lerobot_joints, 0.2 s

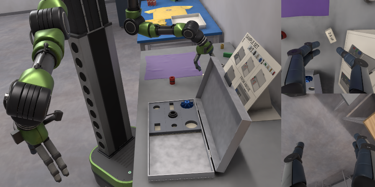R joints 42 64 22 -28 -115 -47, 529 -682 286, 0 0 -100, 100 0 0, 126, tips 0 -75 146, 12 74 147, -12 74 147. L joints 12 -13 108 -16 -57 -153, 437 318 97, 2 0 -100, 83 56 2, 43, tips 0 31 146, 12 -29 147, -12 -29 146. Torso joints 761. Base. Camera 1095 -836 778, -61 59 -53, 74 66 -12
{"right_j1.pos": 41.7, "right_j2.pos": 63.9, "right_j3.pos": 22.1, "right_j4.pos": -28.2, "right_j5.pos": -115.3, "right_j6.pos": -47.2, "right_grip.pos": 100, "right_thumb_x.pos": 0.0, "right_thumb_y.pos": -74.8, "right_thumb_z.pos": 145.6, "right_index_x.pos": 11.5, "right_index_y.pos": 73.6, "right_index_z.pos": 146.7, "right_middle_x.pos": -11.5, "right_middle_y.pos": 73.6, "right_middle_z.pos": 146.7, "left_j1.pos": 11.6, "left_j2.pos": -12.9, "left_j3.pos": 107.6, "left_j4.pos": -16.5, "left_j5.pos": -56.7, "left_j6.pos": -152.9, "left_grip.pos": 34, "left_thumb_x.pos": 0.0, "left_thumb_y.pos": 30.7, "left_thumb_z.pos": 145.6, "left_index_x.pos": 11.5, "left_index_y.pos": -29.4, "left_index_z.pos": 146.8, "left_middle_x.pos": -11.5, "left_middle_y.pos": -28.5, "left_middle_z.pos": 146.2, "t1.pos": 760.9, "forward.pos": 0.0, "left.pos": 0.0, "turn_left.pos": 0.0}

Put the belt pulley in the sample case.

{"right_j1.pos": 41.7, "right_j2.pos": 64.0, "right_j3.pos": 22.0, "right_j4.pos": -28.2, "right_j5.pos": -115.2, "right_j6.pos": -47.1, "right_grip.pos": 100, "right_thumb_x.pos": 0.0, "right_thumb_y.pos": -74.8, "right_thumb_z.pos": 145.6, "right_index_x.pos": 11.5, "right_index_y.pos": 73.6, "right_index_z.pos": 146.8, "right_middle_x.pos": -11.5, "right_middle_y.pos": 73.6, "right_middle_z.pos": 146.8, "left_j1.pos": 23.8, "left_j2.pos": -7.6, "left_j3.pos": 103.1, "left_j4.pos": -15.0, "left_j5.pos": -57.3, "left_j6.pos": -155.9, "left_grip.pos": 34, "left_thumb_x.pos": 0.0, "left_thumb_y.pos": 30.3, "left_thumb_z.pos": 144.8, "left_index_x.pos": 11.5, "left_index_y.pos": -28.9, "left_index_z.pos": 146.2, "left_middle_x.pos": -11.5, "left_middle_y.pos": -28.9, "left_middle_z.pos": 146.2, "t1.pos": 760.9, "forward.pos": 0.0, "left.pos": -0.1, "turn_left.pos": 0.0}
